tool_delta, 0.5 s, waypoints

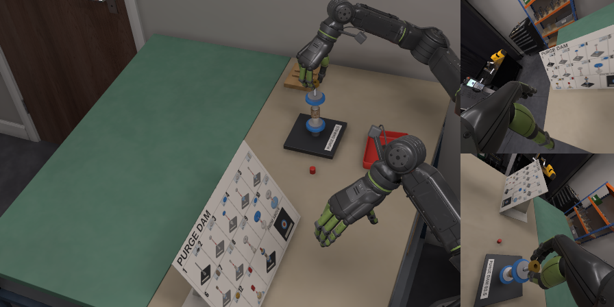R 119 1230 1506, -4 100 4, -80 -1 -60, 19, tips 15 25 125, 24 59 125, 7 60 127, -10 43 56, -22 42 51. L 131 1095 861, 0 100 0, 98 0 21, 96, tips 15 12 123, 21 -106 124, 4 -106 125, -13 -107 122, -28 -104 102. Base. Camera 1459, -7 70 71, 99 10 0

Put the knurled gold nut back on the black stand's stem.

R501500507500502500485t501513497i499495498m500494497r500499500l501500500 L500500500 B500500500
